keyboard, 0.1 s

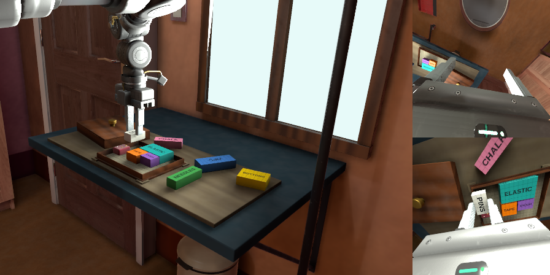R -184 331 956, 0 100 0, 76 0 -65, 29. L -516 69 814, 0 100 0, -91 0 42, 110. Camera 407, 2 34 94, 100 -5 0

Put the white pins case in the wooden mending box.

R> f4 x3
